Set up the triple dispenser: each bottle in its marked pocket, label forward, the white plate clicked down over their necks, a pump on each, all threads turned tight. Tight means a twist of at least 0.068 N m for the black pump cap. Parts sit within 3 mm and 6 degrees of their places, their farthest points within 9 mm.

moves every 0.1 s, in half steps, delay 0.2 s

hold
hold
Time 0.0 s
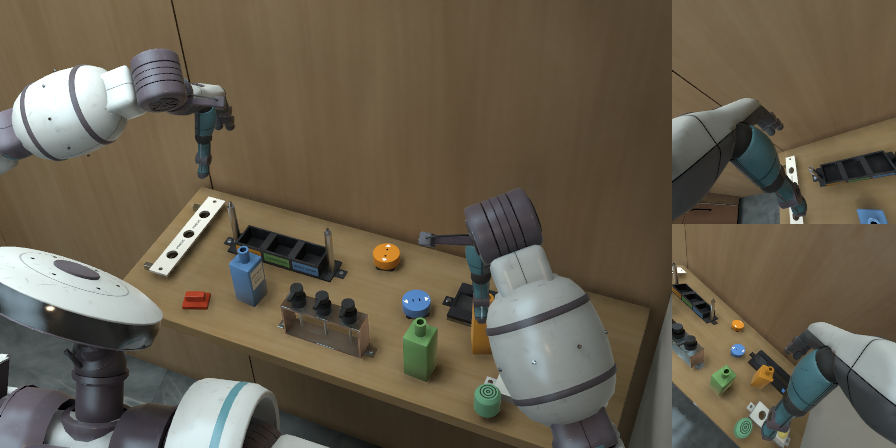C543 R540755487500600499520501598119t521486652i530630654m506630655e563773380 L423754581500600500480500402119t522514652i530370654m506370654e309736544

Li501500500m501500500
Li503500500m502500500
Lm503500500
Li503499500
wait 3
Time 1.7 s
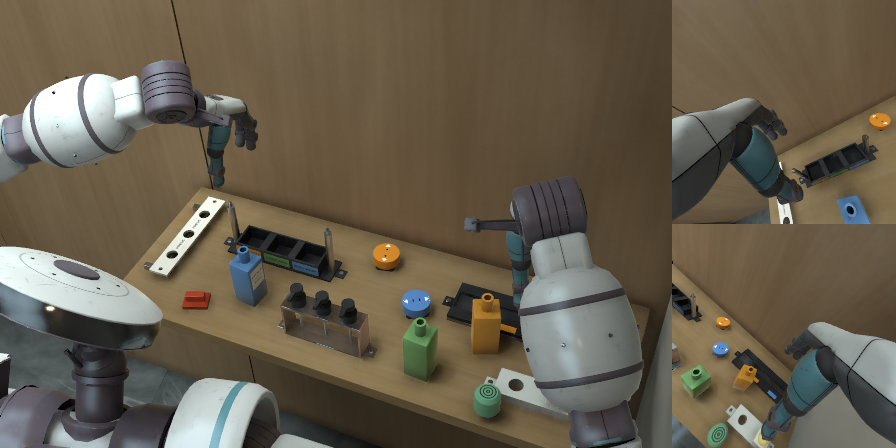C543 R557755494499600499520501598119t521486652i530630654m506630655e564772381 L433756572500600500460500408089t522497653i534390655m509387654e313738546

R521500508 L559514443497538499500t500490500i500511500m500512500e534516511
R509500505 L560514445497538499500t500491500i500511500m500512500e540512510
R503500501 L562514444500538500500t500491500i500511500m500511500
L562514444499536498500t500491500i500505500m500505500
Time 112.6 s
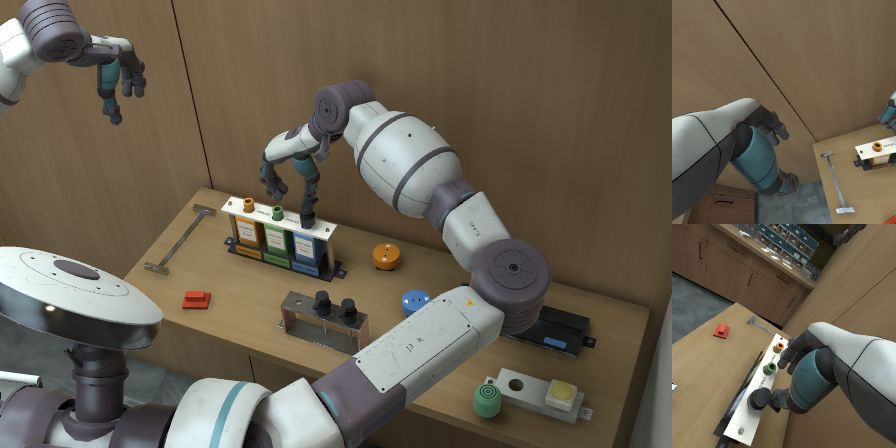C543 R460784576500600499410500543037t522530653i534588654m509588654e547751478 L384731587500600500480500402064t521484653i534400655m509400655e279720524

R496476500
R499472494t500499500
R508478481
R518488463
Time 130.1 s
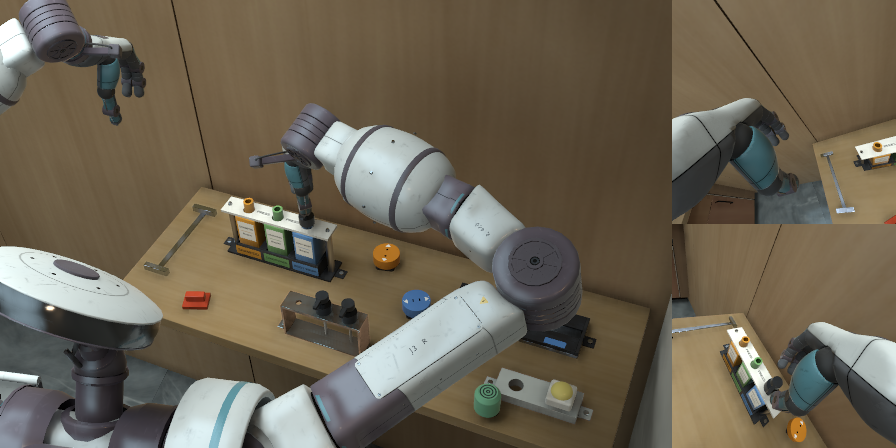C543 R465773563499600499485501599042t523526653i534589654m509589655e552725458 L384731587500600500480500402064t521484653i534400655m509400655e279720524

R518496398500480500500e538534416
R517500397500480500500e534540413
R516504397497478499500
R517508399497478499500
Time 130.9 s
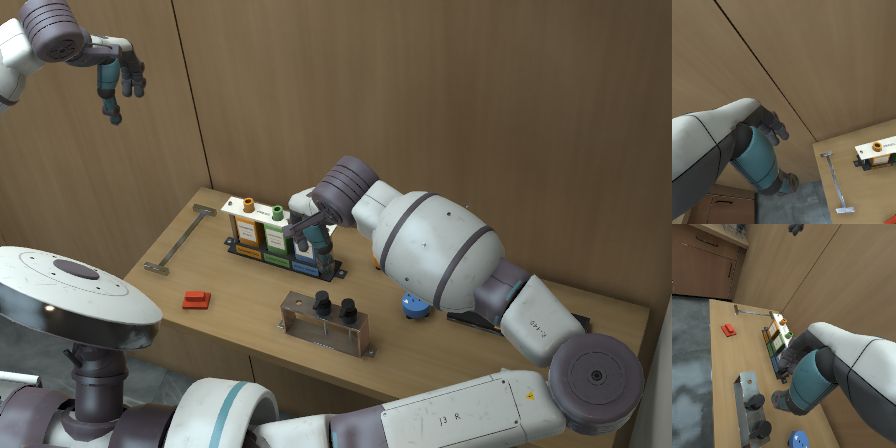C543 R472773522500600500458500591041t521527653i534589654m509589655e565739423 L384731587500600500480500402064t521484653i534400655m509400655e279720524

R500554496
R500538500
R500522500
hold
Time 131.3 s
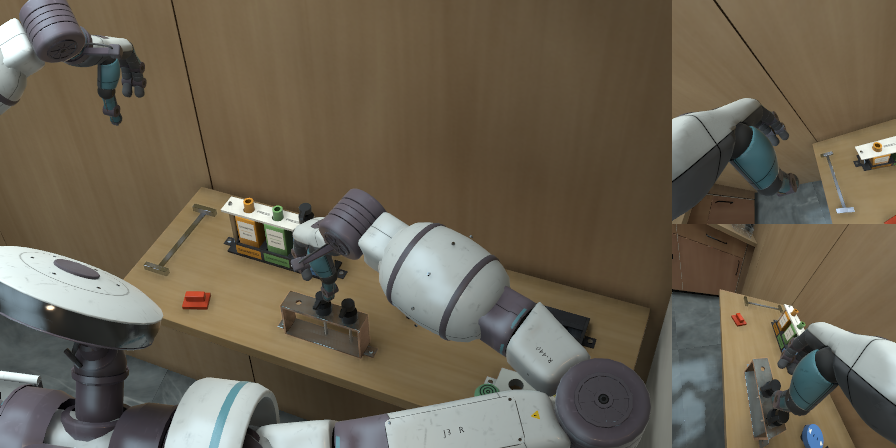C543 R473786519500600500456500590041t521527653i534589654m509589655e567745417 L384731587500600500480500402064t521484653i534400655m509400655e279720524

R500502500
hold
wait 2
R500506500500498500500
R500514500e501512502
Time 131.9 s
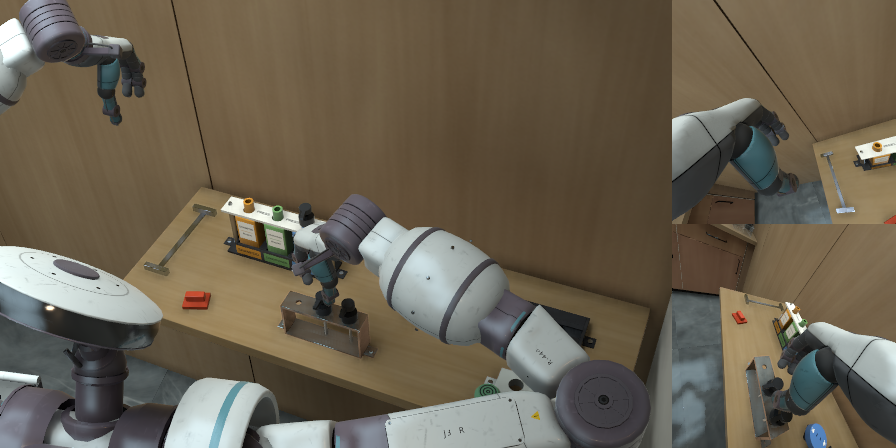C543 R473788519500600500456500590041t521527653i534589654m509589655e567746417 L384731587500600500480500402064t521484653i534400655m509400655e279720524

R500522500500498500500
R500528500
R500522500
R500516500
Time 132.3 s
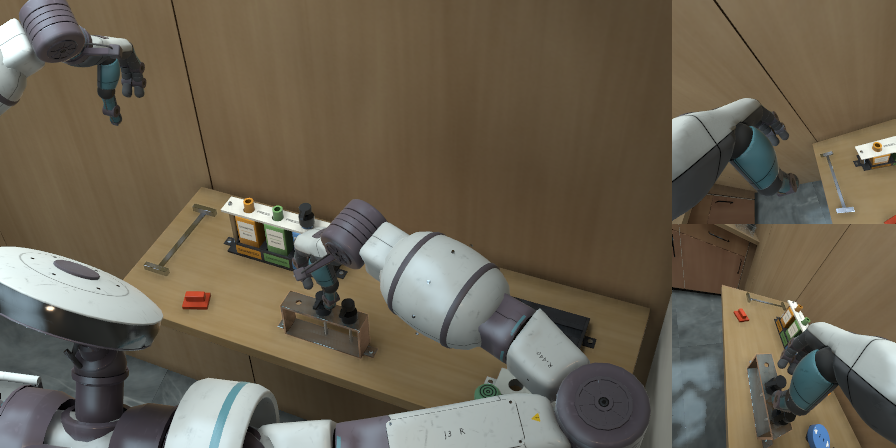C543 R473791519500600499455500589041t521527653i534589654m509589655e567747417 L384731587500600500480500402064t521484653i534400655m509400655e279720524

hold
hold
hold
R500500500
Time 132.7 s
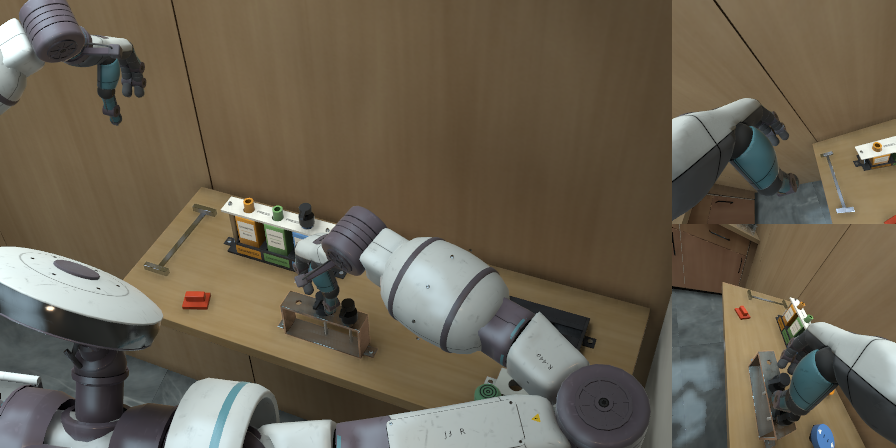C543 R473794519500600500455500589041t521527653i534589654m509589655e567748416 L384731587500600500480500402064t521484653i534400655m509400655e279720524

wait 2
Rt500503500i500497500m500497500
Rt500504500i500495500m500495500
Rt500504500
Rt500504500i500495500m500495500
Rt500504500i500495500m500495500
Ri500495500m500495500
Rt500504500i500495500m500495500
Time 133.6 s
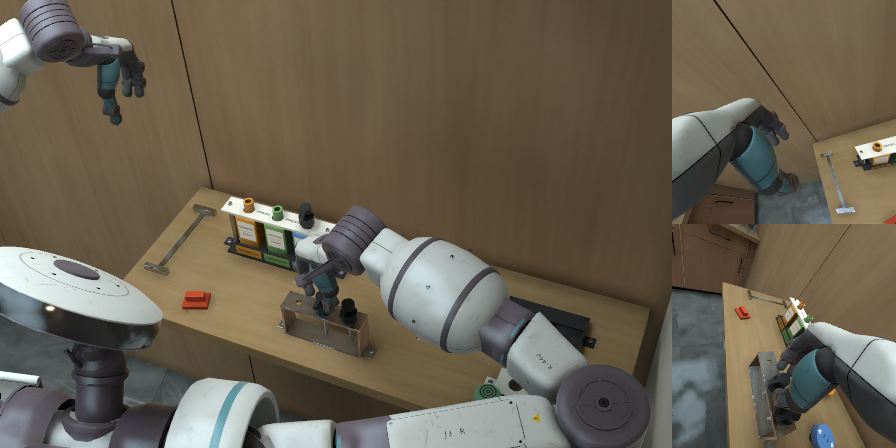C543 R473794519500600499455500589031t522532653i534583655m509583655e567748416 L384731587500600500480500402064t521484653i534400655m509400655e279720524

Rt500504500i500495500m500495500
Rt500504500i500495500m500495500
Rt500504500i500495500m500495500
Rt500499500i500495500m500495500
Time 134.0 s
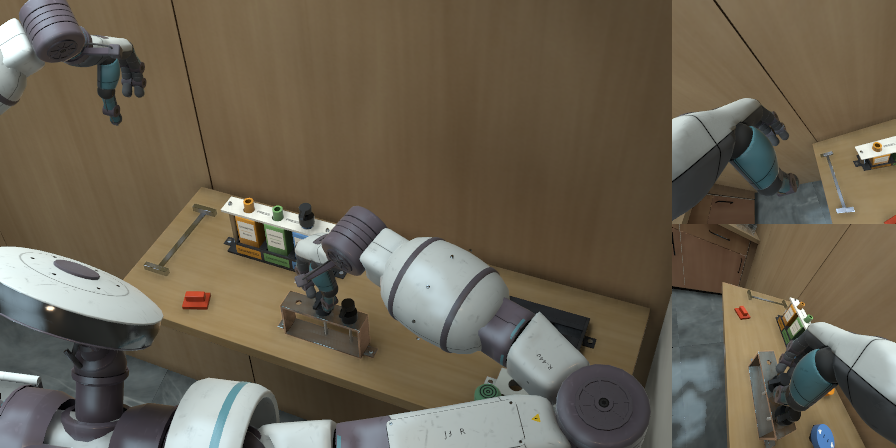C543 R473794519500600499455500589021t522536653i534577655m509577655e567748416 L384731587500600500480500402064t521484653i534400655m509400655e279720524

Rt500504499i500498499m500498499
Rt501514496i499495498m500495497
Rt502523493i498493497m500492496
R500494500t502524492i498491496m500491495
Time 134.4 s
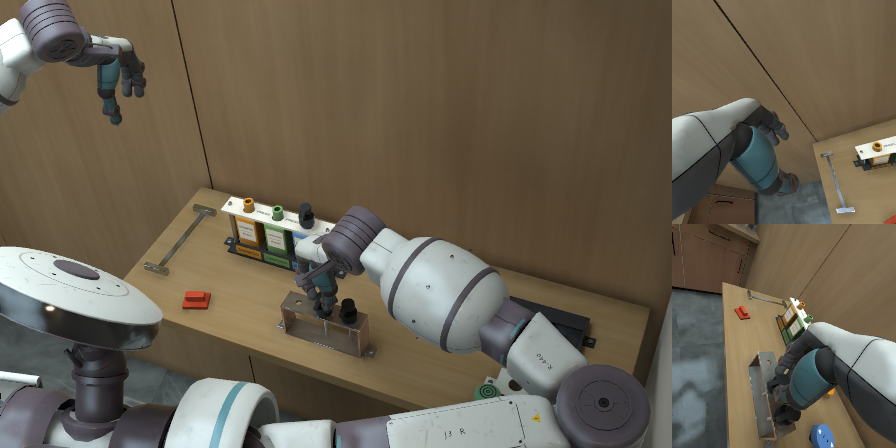C543 R473794519500600500455500589017t522536653i534573655m509573655e567748416 L384731587500600500480500402064t521484653i534400655m509400655e279720524

R500484500i498489496m499489495
R500466500t502522493
R500446500
R500432500
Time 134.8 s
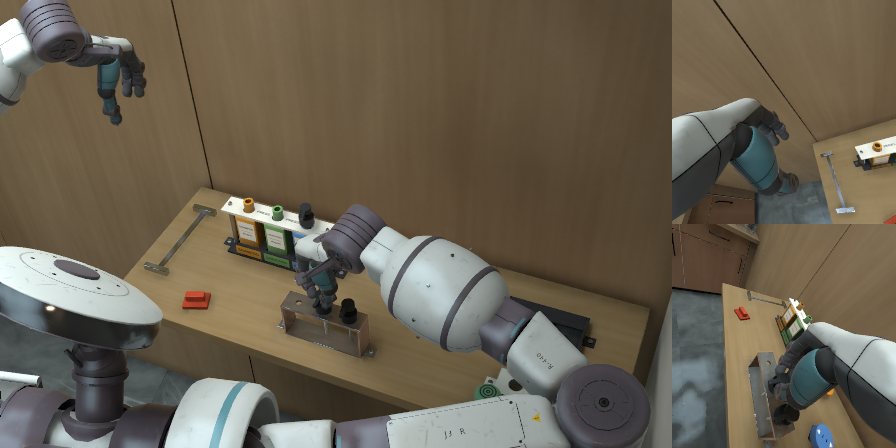C543 R473793519500600500455500589013t522540652i534573654m509574654e567748416 L384731587500600500480500402064t521484653i534400655m509400655e279720524

R500424500
R498416501e497476512
R497408504
R492412521500502500500
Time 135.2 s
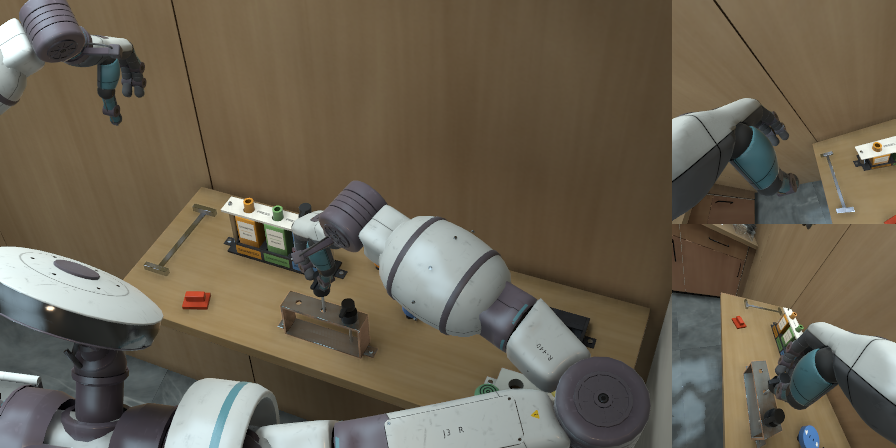C543 R473779519500600500455500589013t522540652i534573654m508573654e567743417 L384731587500600500480500402064t521484653i534400655m509400655e279720524

R481424549500504500500
R469450574499506498500
R461478591499510498500e472448591
R460496598500510500500e470462592
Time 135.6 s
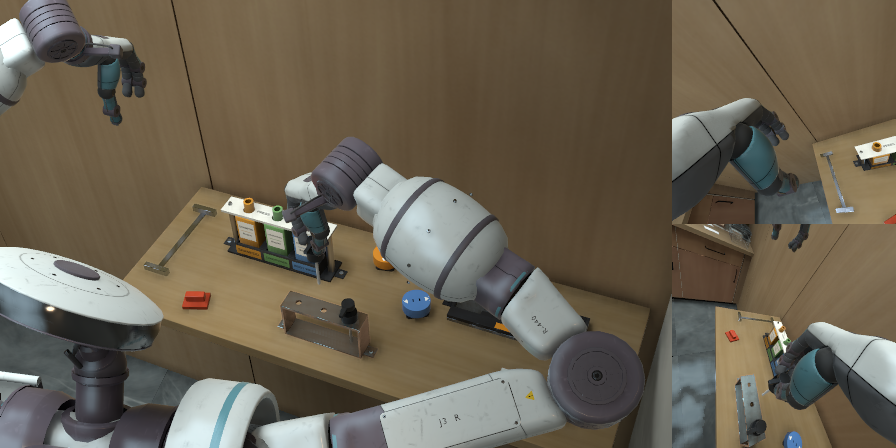C543 R471760523500600500456500590013t522540652i534573654m508573654e564734425 L385731587500600500480500402064t521484653i534400655m509400655e279720524

R463502599501510502500e465466590
R462502598502510499500e461466587
R461500596502510499500e456466585
R462502593502508499500e455472579
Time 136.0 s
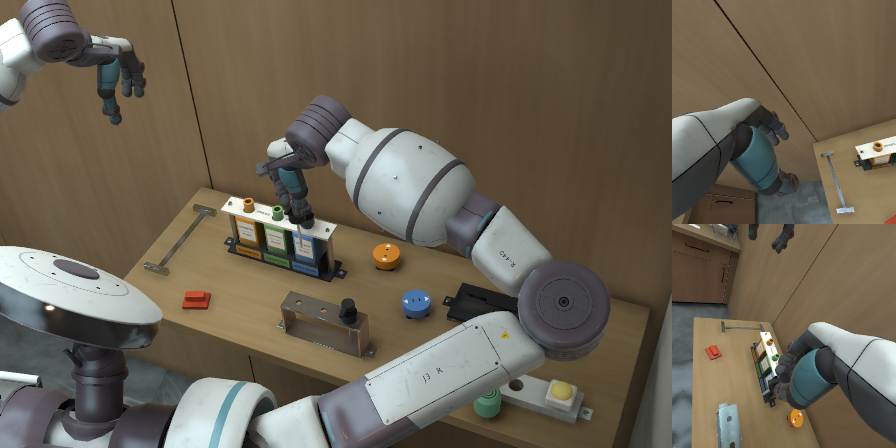C543 R463757544500600498462501593013t522540652i534573654m508573654e557724445 L384731587500600500480500402064t521484653i534400655m509400655e279720524

R466504587503508501500e458480571
R472506575504508500500e462486560
R477508559504506498500
R486512540502504499500
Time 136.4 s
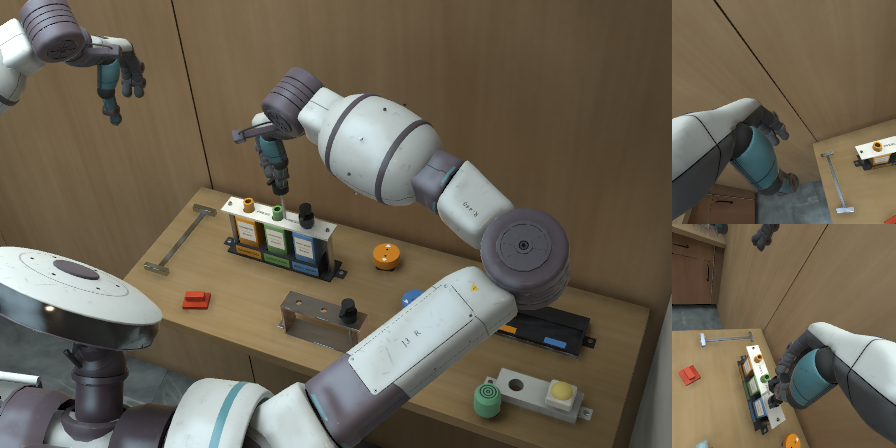C543 R454758564500600498469502595013t522540652i534573654m508573654e547718462 L384731587500600500480500402064t521484653i534400655m509400655e279720524

R492512521
R498510510
hold
hold
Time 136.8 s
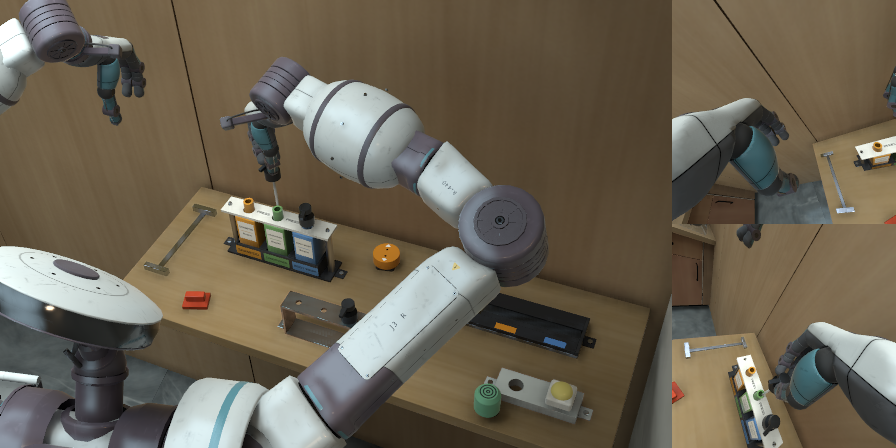C543 R451759573500600499472501596013t522540652i534573654m508573654e542716470 L384731587500600500480500402064t521484653i534400655m509400655e279720524

hold
hold
hold
R500508500503500501500
R499514498504500503500
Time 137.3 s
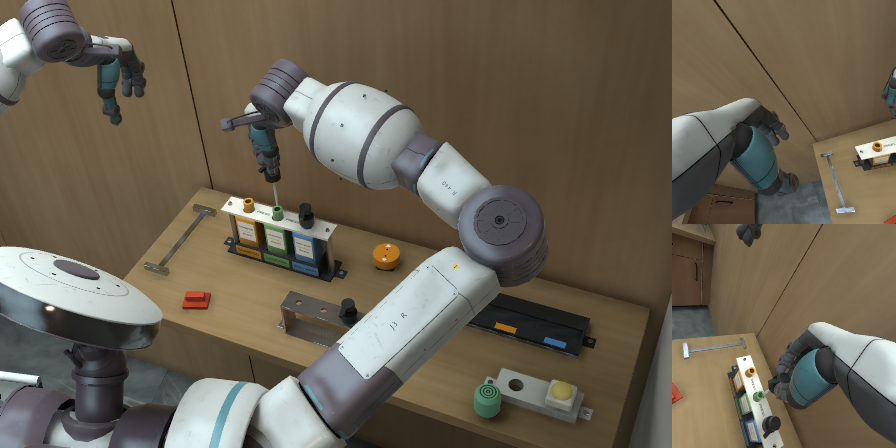C543 R451760574500600499472501596013t522540652i534573654m508573654e542716470 L384731587500600500480500402064t521484653i534400655m509400655e279720524

R499520498504500503500
R500524500
R500534500
R500544500e505522506
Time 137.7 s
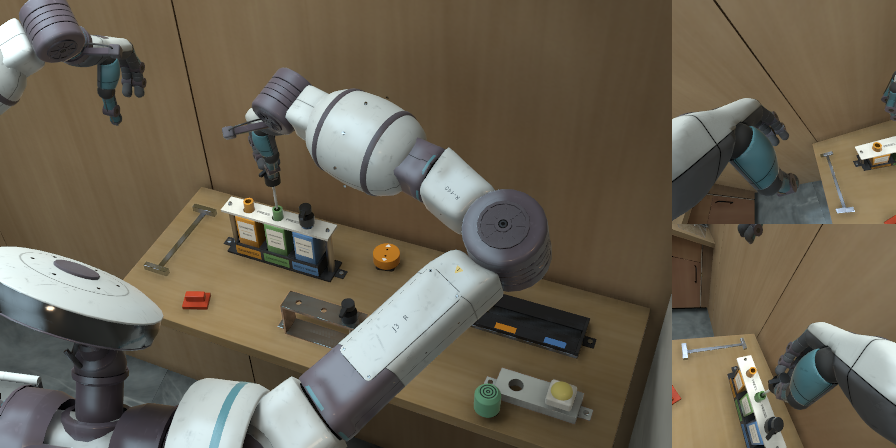C543 R450763574499600502472498596013t522540652i534573654m508573654e543717470 L384731587500600500480500402064t521484653i534400655m509400655e279720524

R500552500e509526505
R502554499e505524506
R500544500
R500532500
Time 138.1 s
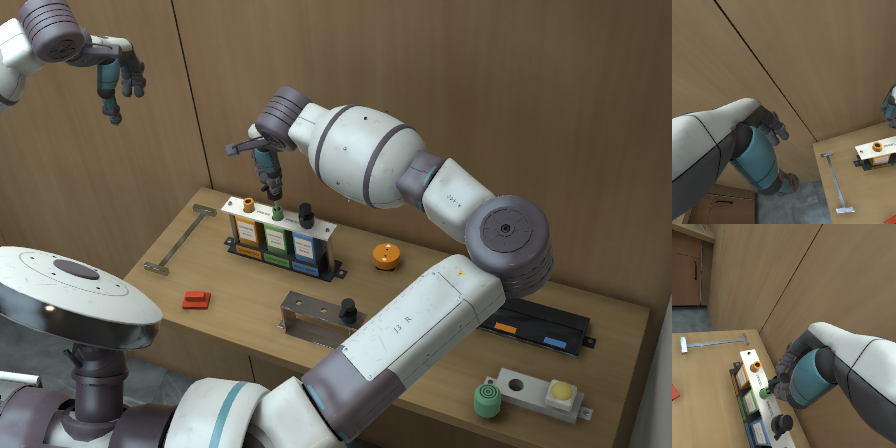C543 R450773574499600502472498596013t522540652i534573654m508573654e544721470 L384731587500600500480500402064t521484653i534400655m509400655e279720524

R500520500
R500514500
R500512500
R500514500
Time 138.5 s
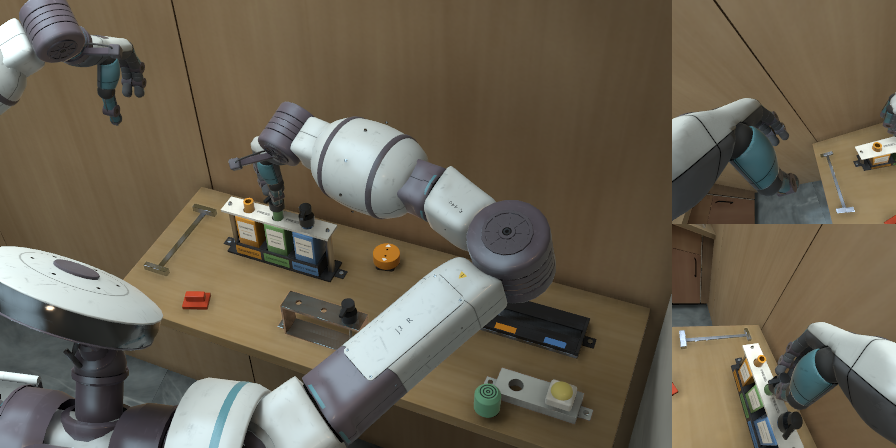C543 R451779574499600502472498596013t522540652i534573654m508573654e545724471 L384731587500600500480500402064t521484653i534400655m509400655e279720524

R500512500
R500510500
hold
R500502500
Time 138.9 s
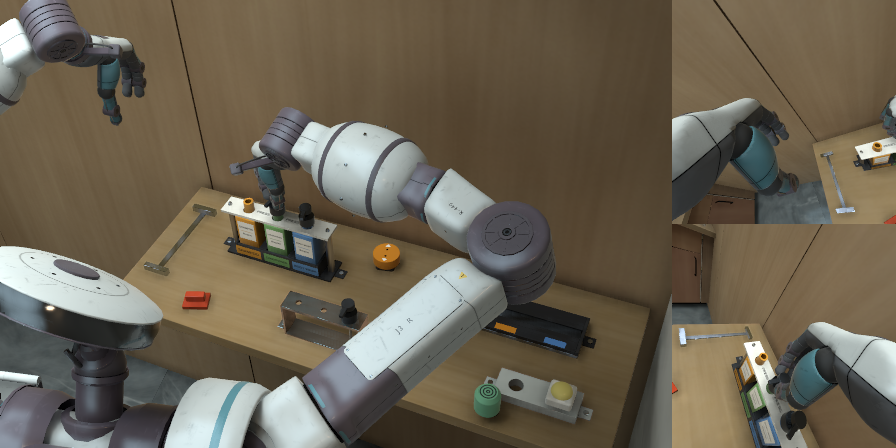C543 R451782574499600502472498596013t522540652i534573654m508573654e545725471 L384731587500600500480500402064t521484653i534400655m509400655e279720524

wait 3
Rt500511497i499494498m500494498
Rt500499500i500499500m500499500
Ri500501500m500501500
hold
Rt500500499i500501500m500501500
Rt500499500i500501500m500501500
Rt500495500i500506500m500506500
Rt500490501i500512500m500512500
Rt500490501i500513500m500513500
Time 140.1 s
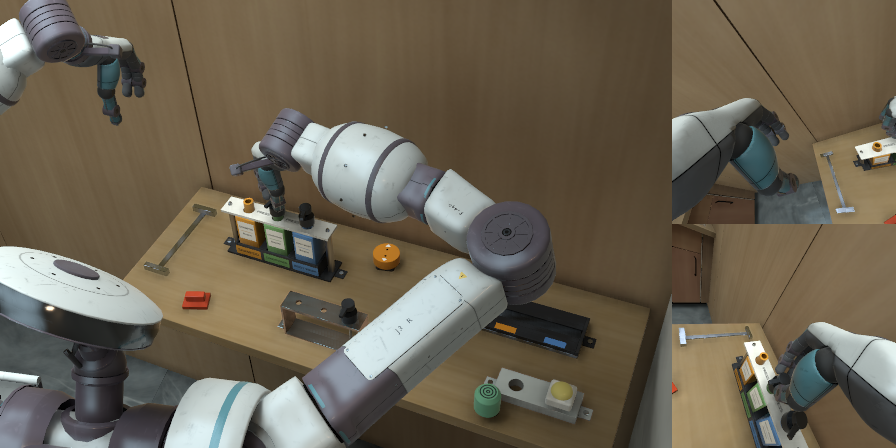C543 R451782574499600502472498596018t522537652i534576654m508575654e545725471 L384731587500600500480500402064t521484653i534400655m509400655e279720524

Rt500495500i500507500m501508500
Rt500499500m501502500
hold
R500498500
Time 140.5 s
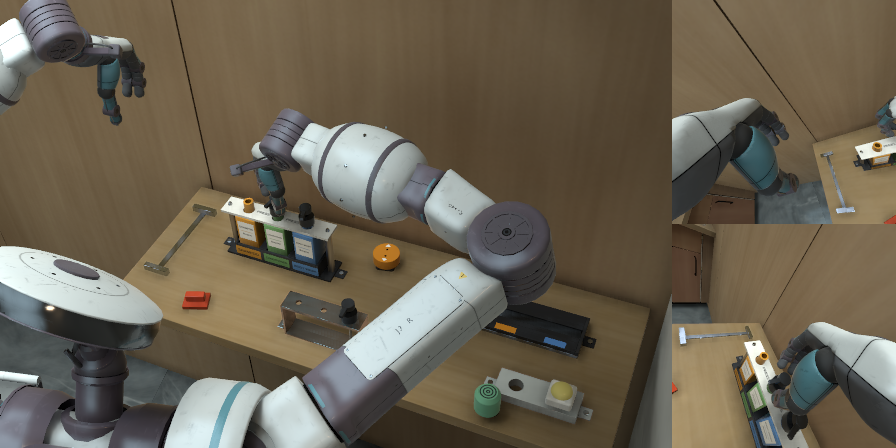C543 R451783574499600502472498596039t522528653i534588654m509588654e545725471 L384731587500600500480500402064t521484653i534400655m509400655e279720524

R500498500497500499500
R494498501495496498500
R480500500497488499500
R467500505500482500500
R460500510500480500500e484506527
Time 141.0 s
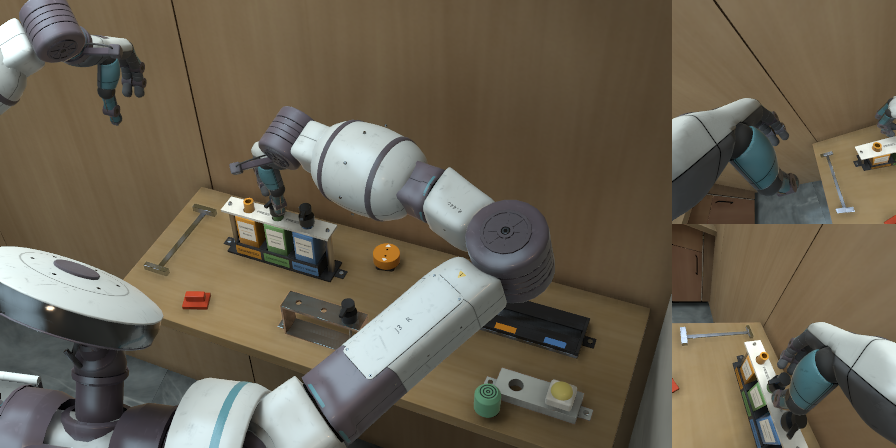C543 R450782574500600500471500596039t522528653i534587654m509587654e545725472 L384731587500600500480500402064t521484653i534400655m509400655e279720524

R460500519500478500500e480510534
R467502529500478500500
R480502538500480500500
R495500540501480502500
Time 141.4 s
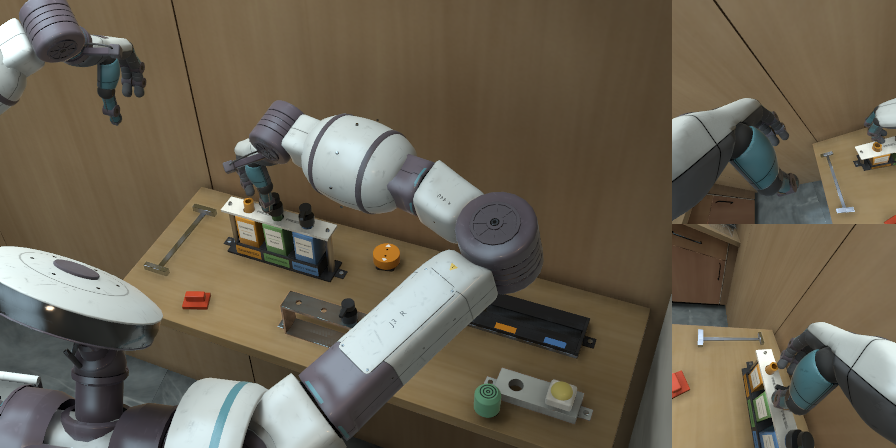C543 R442782576500600500457500590039t521528653i534587654m509587654e541725477 L384731587500600500480500402064t521484653i534400655m509400655e279720524

R510500535501480502500
R523500529500480500500
R534502520500484500500
R541502507
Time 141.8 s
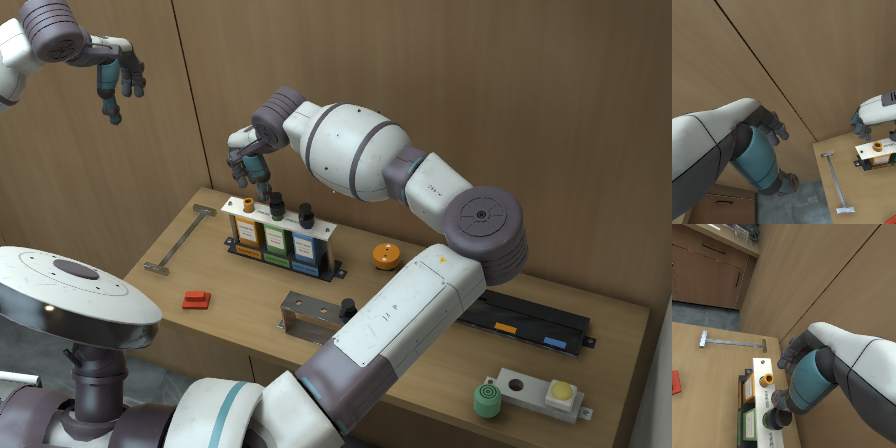C543 R441782584500600500443500582039t522528653i534587654m509587654e538728483 L384731587500600500480500402064t521484653i534400655m509400655e279720524

R543500493t499500500e523518478
R539500479
R528502467
R514502460
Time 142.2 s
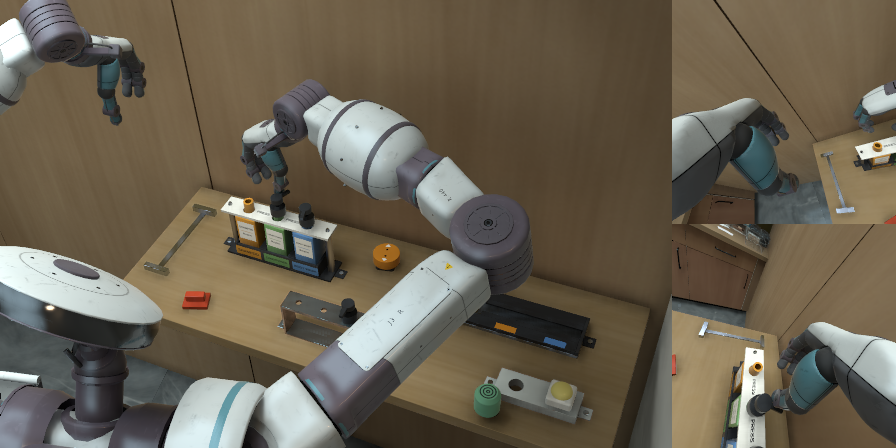C543 R449783586500600500438500578038t522529653i534587654m509587654e541732481 L384731587500600500480500402064t521484653i534400655m509400655e279720524

R500500458
R486500460t500499500
R473500466
R463500478
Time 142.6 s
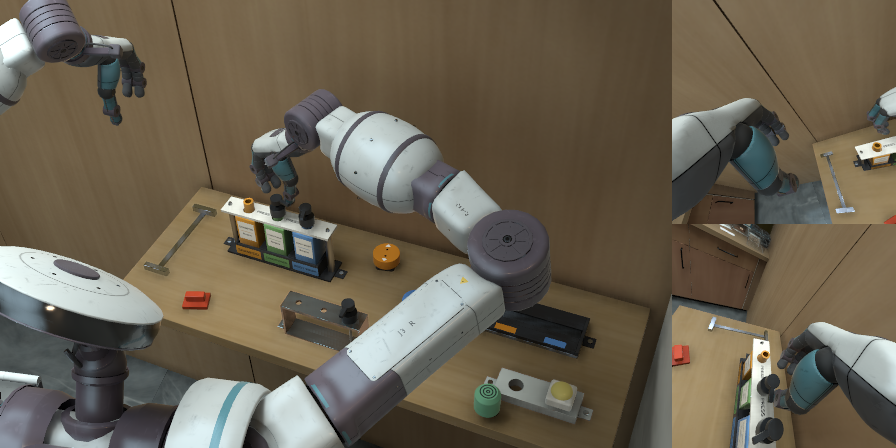C543 R452783578500600500438500578038t521529653i534587654m509587654e546732474 L384731587500600500480500402064t521484653i534400655m509400655e279720524

R459502493e485496520
R457502507e481500529
R461502521e474494534
R472500533e474496534
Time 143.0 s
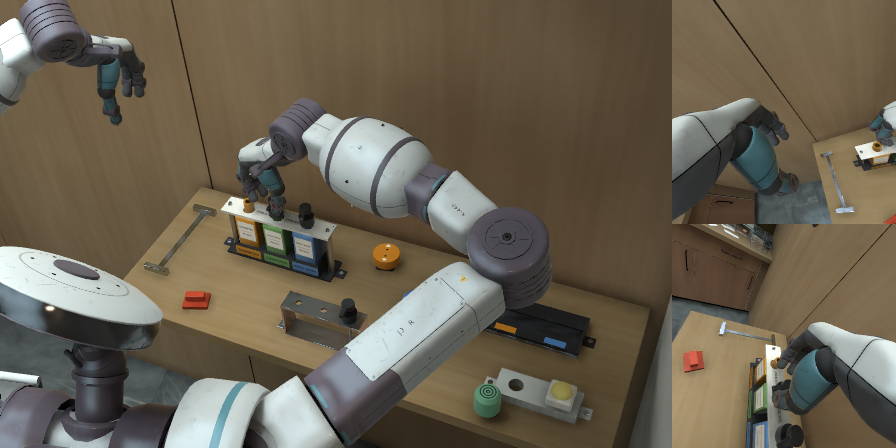C543 R445783573500600500438500578039t521528653i534587654m509587654e545730475 L384731587500600500480500402064t521484653i534400655m509400655e279720524

R486500540
R500502542t501501500
R514500540
R527500534
